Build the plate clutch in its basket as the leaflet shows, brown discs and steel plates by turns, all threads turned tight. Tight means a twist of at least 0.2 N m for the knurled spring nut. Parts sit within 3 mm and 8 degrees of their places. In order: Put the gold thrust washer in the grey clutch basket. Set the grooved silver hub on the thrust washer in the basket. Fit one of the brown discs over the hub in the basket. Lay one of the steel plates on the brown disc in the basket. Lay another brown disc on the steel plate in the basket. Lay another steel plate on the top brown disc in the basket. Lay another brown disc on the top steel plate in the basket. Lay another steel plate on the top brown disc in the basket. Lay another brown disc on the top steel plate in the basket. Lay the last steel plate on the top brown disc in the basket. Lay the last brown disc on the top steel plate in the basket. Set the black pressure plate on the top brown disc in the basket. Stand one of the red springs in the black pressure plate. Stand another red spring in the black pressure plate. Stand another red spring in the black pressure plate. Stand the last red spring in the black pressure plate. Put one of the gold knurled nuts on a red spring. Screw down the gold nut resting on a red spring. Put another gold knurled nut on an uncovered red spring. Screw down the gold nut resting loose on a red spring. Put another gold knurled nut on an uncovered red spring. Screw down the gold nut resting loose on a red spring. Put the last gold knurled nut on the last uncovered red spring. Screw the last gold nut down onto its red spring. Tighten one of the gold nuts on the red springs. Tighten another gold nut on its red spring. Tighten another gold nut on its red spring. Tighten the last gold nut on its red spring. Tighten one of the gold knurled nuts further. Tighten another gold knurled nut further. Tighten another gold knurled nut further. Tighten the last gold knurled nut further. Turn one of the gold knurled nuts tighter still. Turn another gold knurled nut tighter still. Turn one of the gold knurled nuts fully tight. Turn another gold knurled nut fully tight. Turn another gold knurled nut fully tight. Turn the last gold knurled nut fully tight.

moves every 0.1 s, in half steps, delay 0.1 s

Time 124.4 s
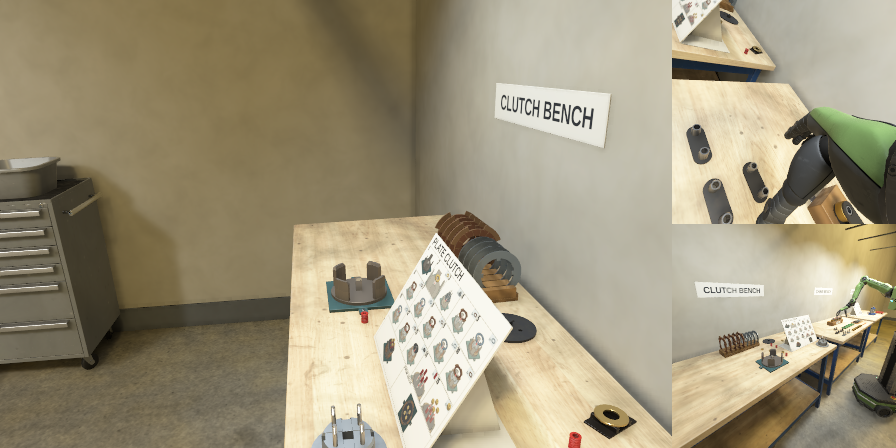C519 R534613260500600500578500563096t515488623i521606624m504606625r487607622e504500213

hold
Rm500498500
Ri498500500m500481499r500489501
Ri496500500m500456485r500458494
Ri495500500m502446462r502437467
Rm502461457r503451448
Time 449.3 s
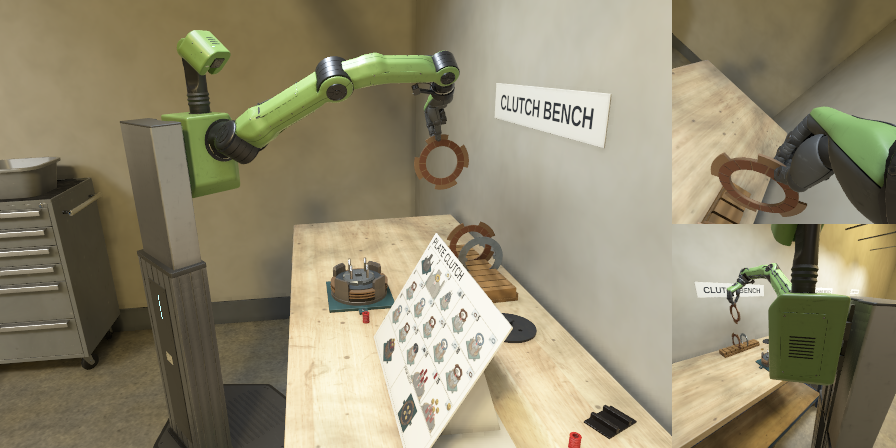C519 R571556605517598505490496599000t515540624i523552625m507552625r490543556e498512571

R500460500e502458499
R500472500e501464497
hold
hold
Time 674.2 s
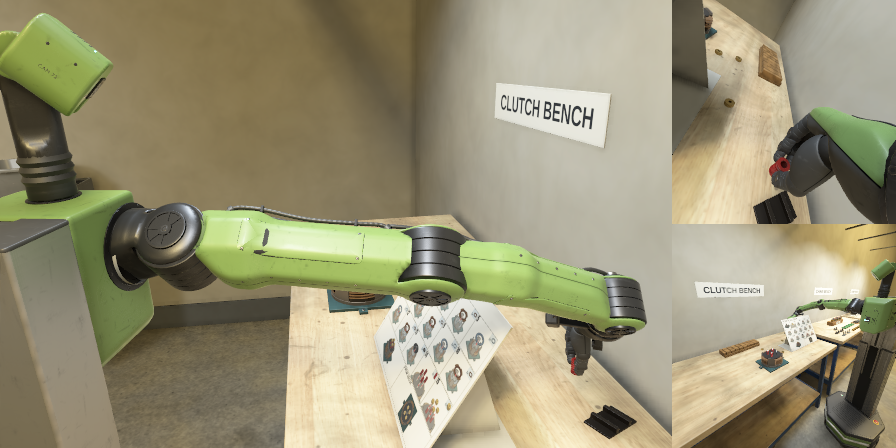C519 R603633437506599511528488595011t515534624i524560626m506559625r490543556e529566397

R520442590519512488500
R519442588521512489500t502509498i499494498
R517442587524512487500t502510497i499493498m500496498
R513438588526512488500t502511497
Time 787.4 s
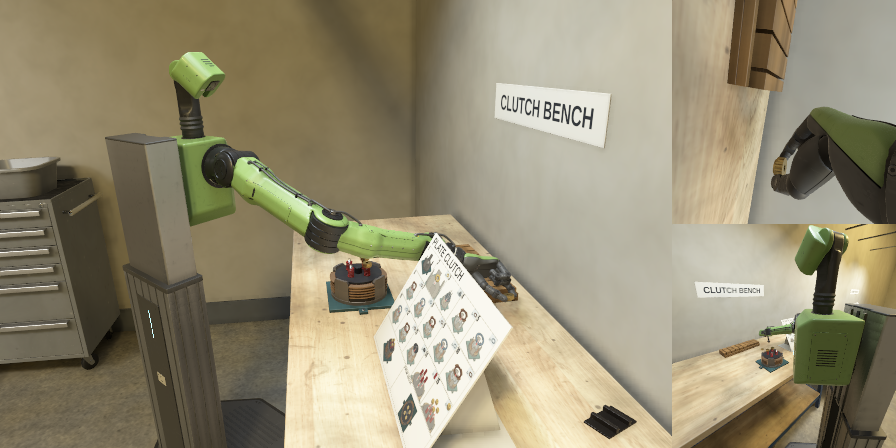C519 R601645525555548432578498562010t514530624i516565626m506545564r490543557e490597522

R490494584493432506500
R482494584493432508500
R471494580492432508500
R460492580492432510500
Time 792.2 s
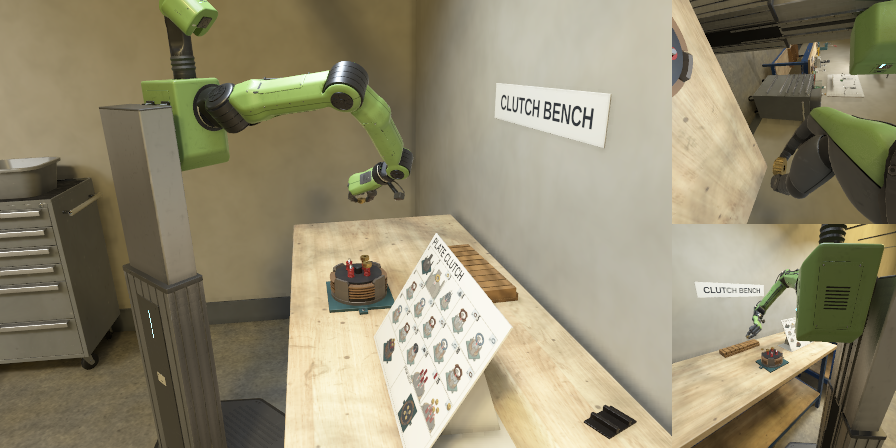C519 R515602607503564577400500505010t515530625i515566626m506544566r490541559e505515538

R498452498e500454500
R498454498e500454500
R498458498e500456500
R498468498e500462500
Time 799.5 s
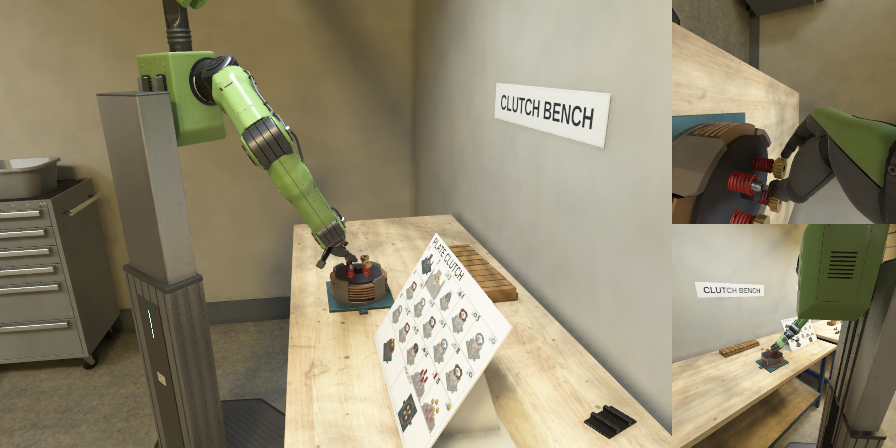C519 R502634571559567545439500579019t515523625i515571625m506543572r490540565e463541502

R506472507501478504500
R511476532499498513500
R517480560497522523500
R518484574494542530500
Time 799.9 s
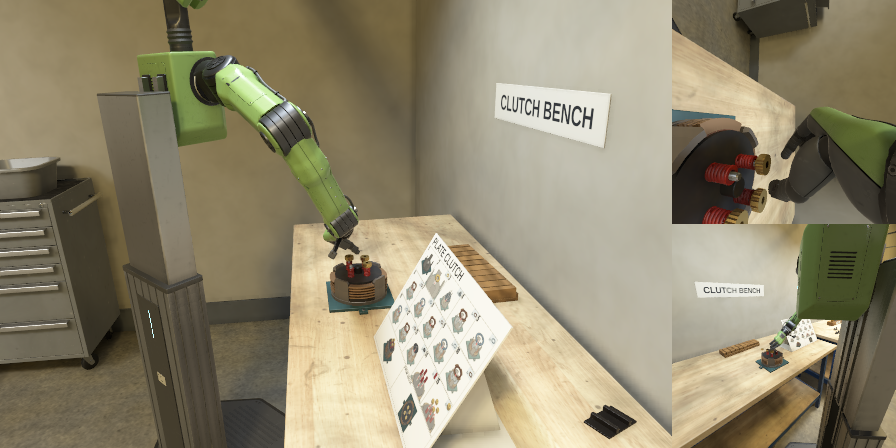C519 R504630575551570550433496574019t515523625i515571625m506543573r490540566e472534504

R513488569495552534500
R508492556495558534500
R505496540495558532500
R501500524497558531500
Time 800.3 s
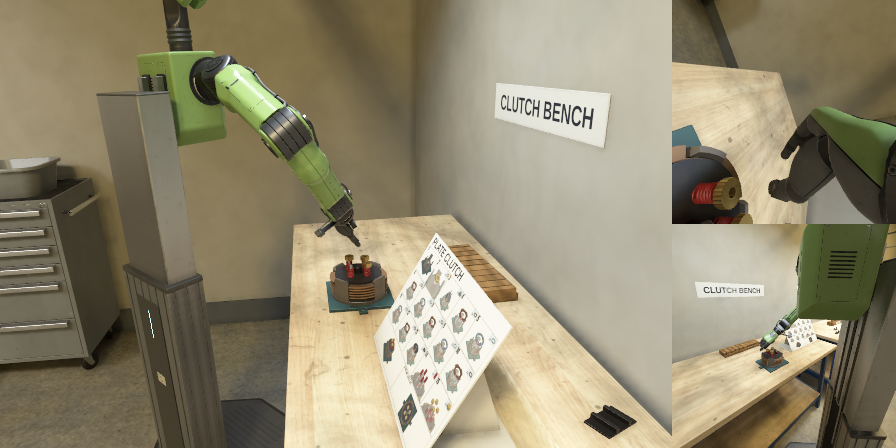C519 R507628587547584527468487594019t515523625i515571625m506543573r490540566e472537506

R499502513499560531500
R497502505498560529500
R498504498498560527500
R499506494500560527500
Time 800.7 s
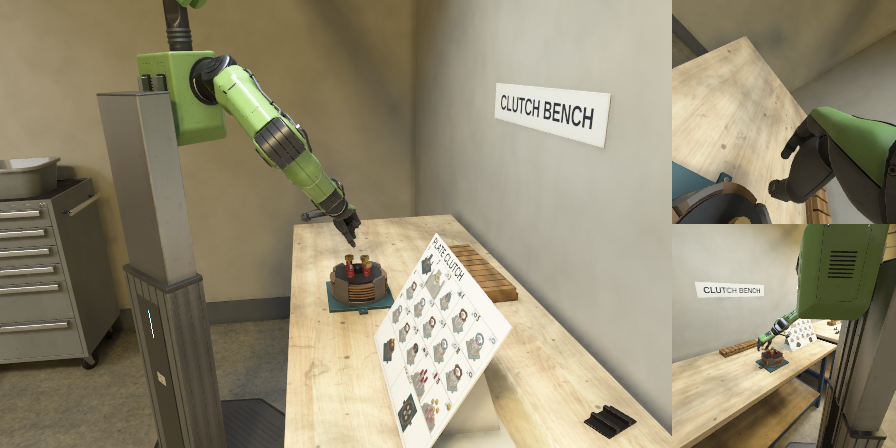C519 R506628589535593508513487598019t515523625i515571625m506543573r490540566e469542506

R500506490502562526500
R499506488503562524500
R499504486505562521500
R498502484507562521500
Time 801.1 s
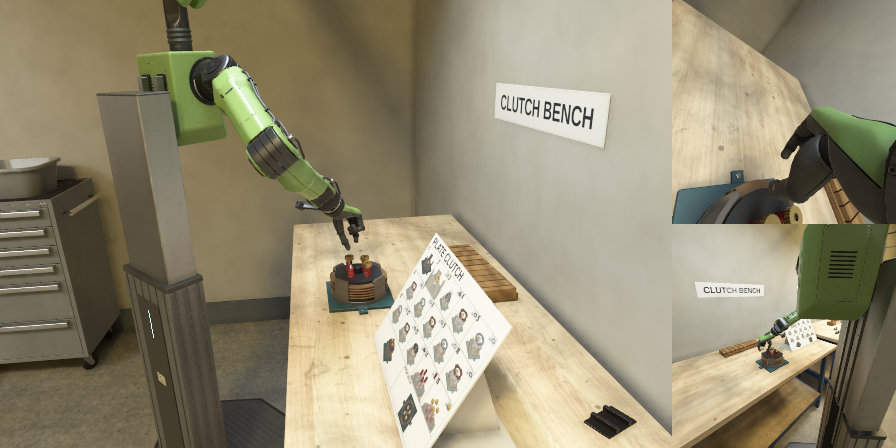C519 R505630586519598497557492582019t515523625i515571625m506543573r490540566e465547506

R498500484506562519500
R500500484507562515500
R500500484507560513500
R499500486506548509500
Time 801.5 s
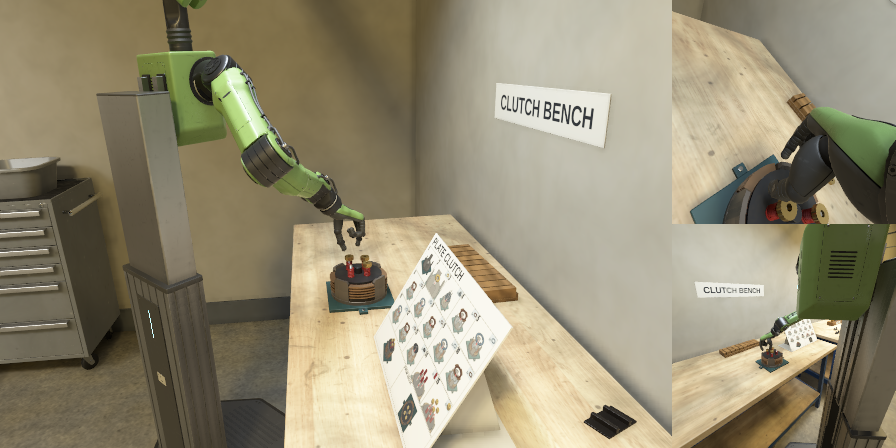C519 R505630582504600497588497548019t515523625i515571625m506543573r490540566e461551506

R498498490506534507500
R499498494503518503500
hold
hold
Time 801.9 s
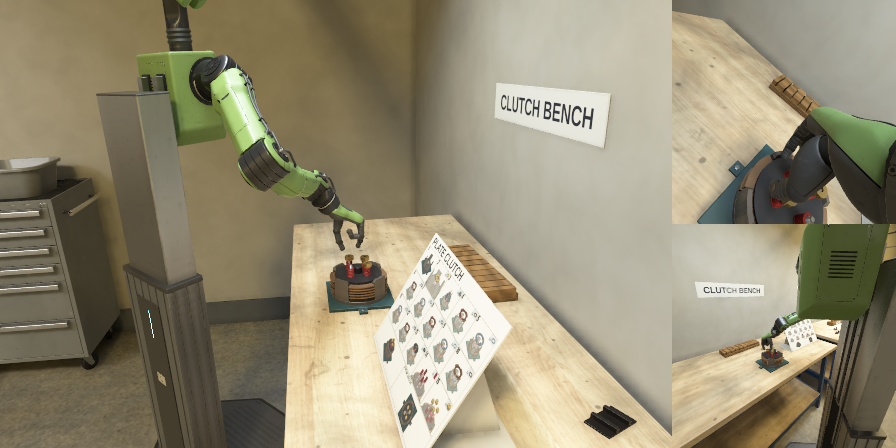C519 R504630580500600500596500528019t515523625i515571625m506543573r490540566e459553507

R500500500500500500500
B500500492
B500500479
B500500468
R500500498 B500500471
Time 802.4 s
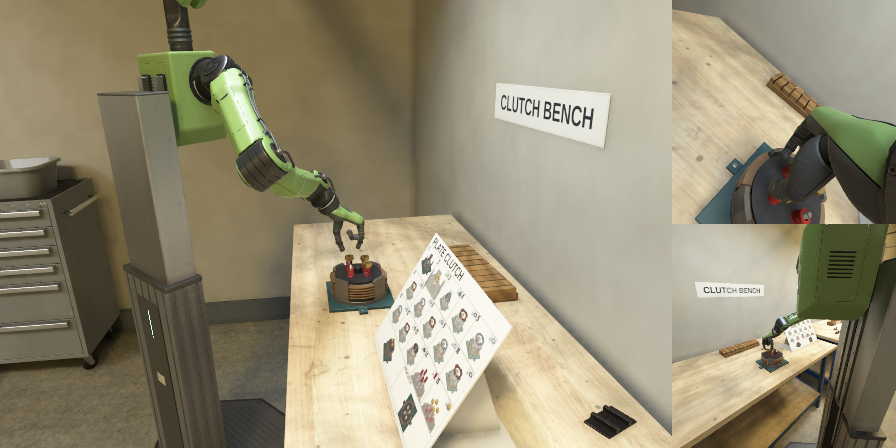C519 R504630577500600500597500526019t515523625i515571625m506543573r490540566e457553505

hold
R501500502
hold
hold
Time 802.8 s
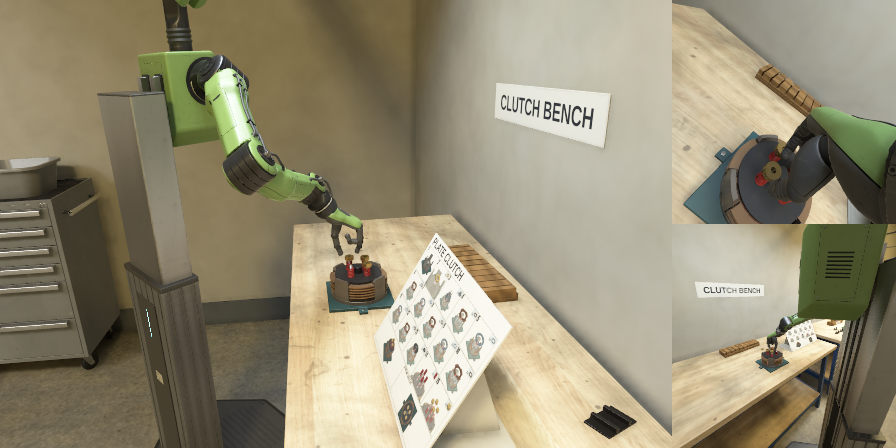C519 R503630571500600500598500521019t515523625i515571625m506543573r490540566e453553502

hold
hold
Rt500495500i500505500
Rt500486500i500514500
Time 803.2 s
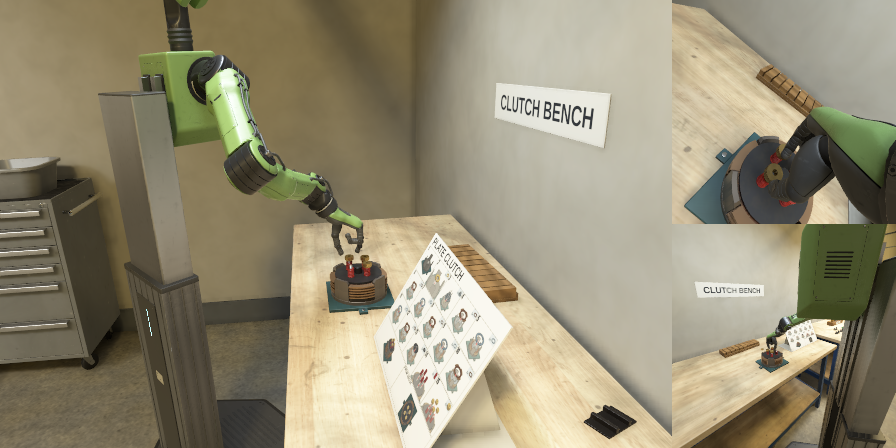C519 R503630571500600500598500521019t515523625i515571625m506543573r490540566e453553502

Rt500479500i500521500
Rt500475500i500524500m500500501
Rt500478498i500519499
Ri500512498
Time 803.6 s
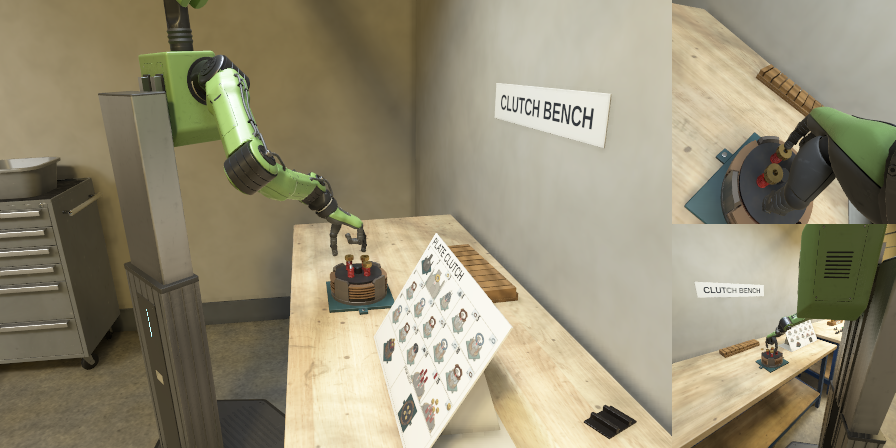C519 R503630571500600500598500521052t515501625i515594626m506543574r490540566e453553502

hold
hold
hold
hold
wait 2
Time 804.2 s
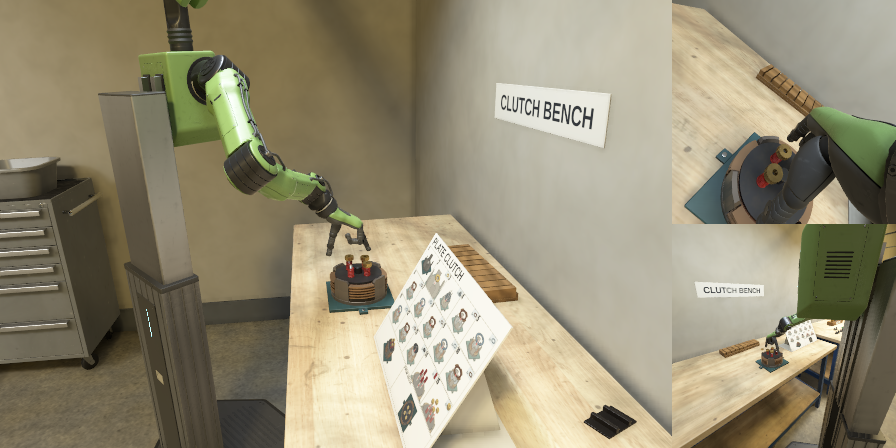C519 R503630571500600500598500521070t515488623i515604624m506543574r490540566e453553502

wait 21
R479502500499498502500
R459504502498496507500
R440502501498494509500
R433502499499492511500
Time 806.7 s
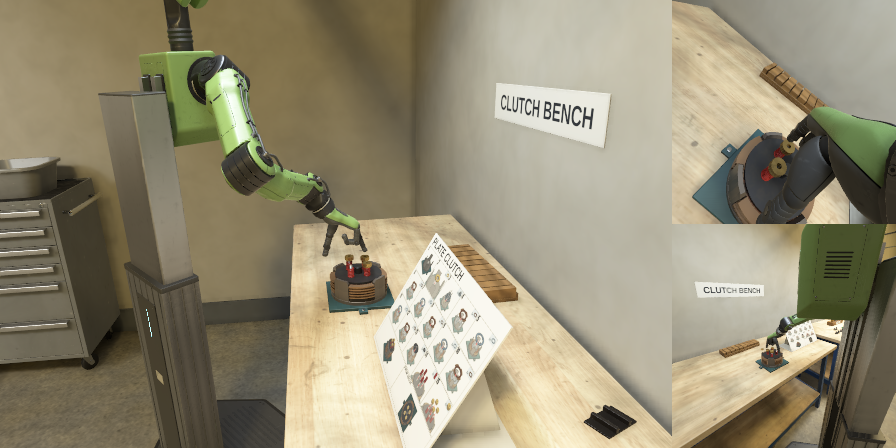C519 R499630571498600499597502522070t515488623i515604624m506543575r490540566e450554501

R437504498499492511500
R449510499500492508500
R470520497499492504500
R490528495501492502500
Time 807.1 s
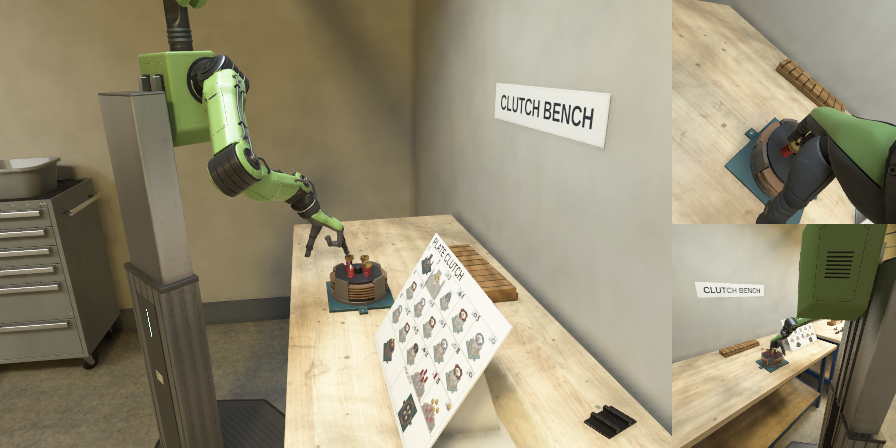C519 R487631571491600499596509528070t515488623i515604624m506543575r490540566e444554499

R510522497502496499500
R521510500501502498500
R523502499499504498500
R520500498499504498500
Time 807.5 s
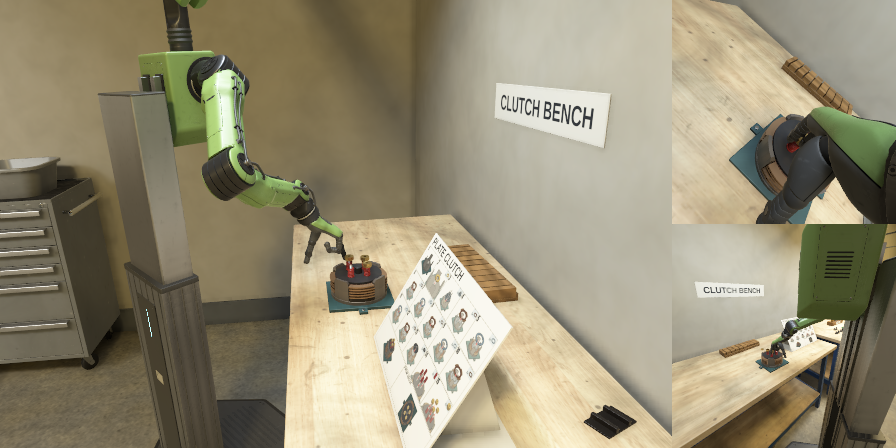C519 R487635571492600499595508530069t515488623i516602625m506543575r490540566e441556500

R519500494499504498500i498506498
R518500490499506498500i497507497
R515500487
R512502484498506501500i496505498
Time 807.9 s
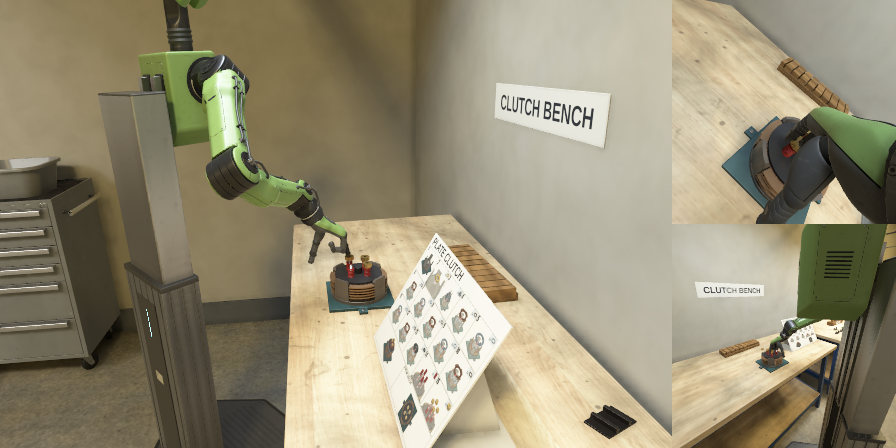C519 R490635571493600499596507529071t515488623i518604624m506543575r490540566e444556501

R507500483498508501500i495501499
R503500482498508501500
R499500482499506502500i495494502
R493500483497506503500i496493503
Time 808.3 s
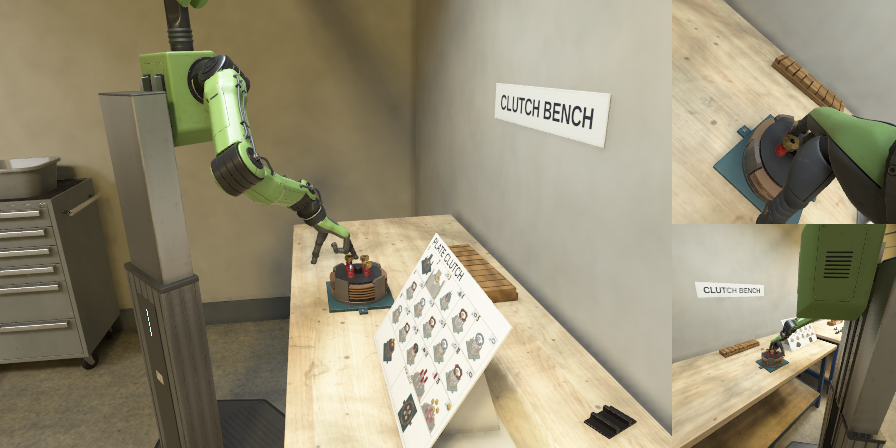C519 R492635568493600499596507526075t515488623i516613621m506543575r490540566e446553500

R487500485497506503500i498491503
R484500490i500491503
R484498494499502502500i501491504
R481498499501500504500i503492504
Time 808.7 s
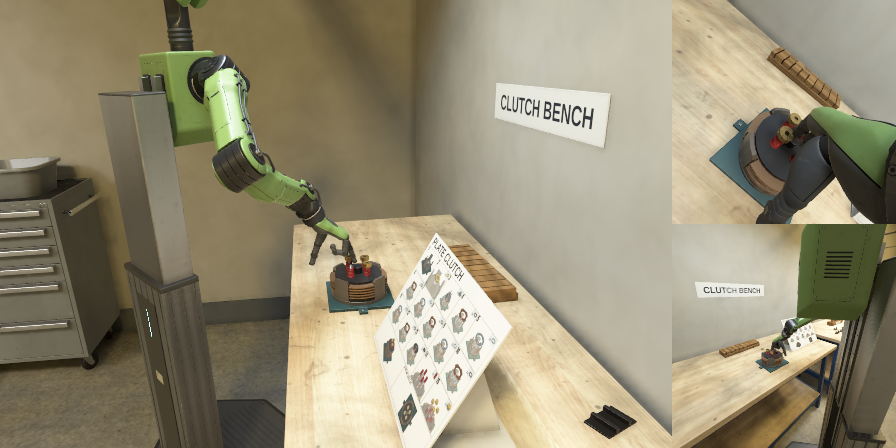C519 R491635565491600498597509522073t515488623i511609622m506543575r490540566e447551499

R482498503501496502500i504492503
R483498507501494502500i505493503
R485498511i505499501
R486500515502494499500i506502500
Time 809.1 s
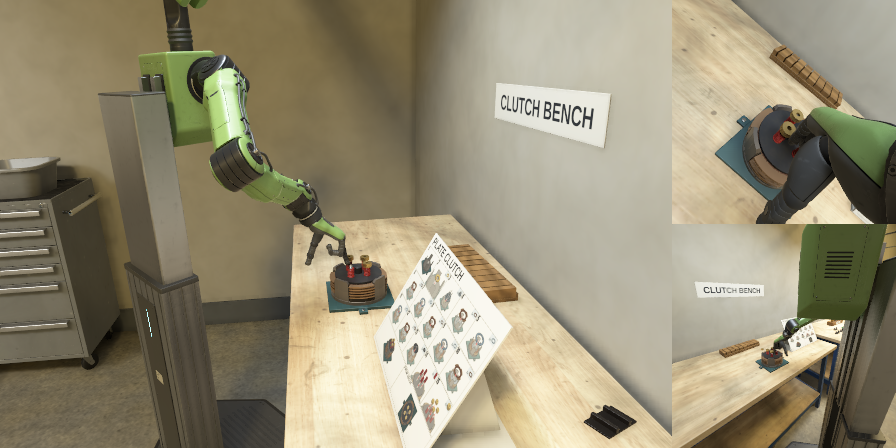C519 R488635565489599498597511523068t515488623i511599625m506543575r490540566e446550498

R491500517502492499500i506505499
R495500518502492499500i505508498
R501500516501494498500i503510497
R504500513501494498500i502512496
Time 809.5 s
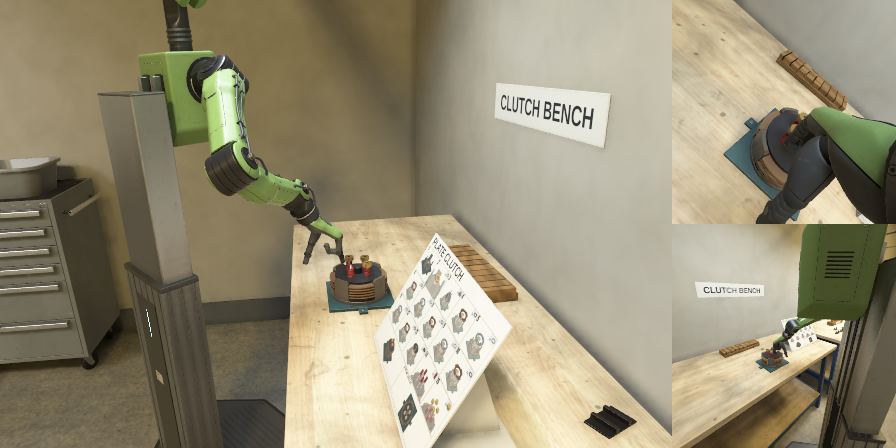C519 R486635568490599498596510527067t515488623i517596627m506543575r490540566e443553499

R509500510501496498500i501513496
R513502509501498498500i500514495
R516502506501502498500i500513495
R517502501i499509496
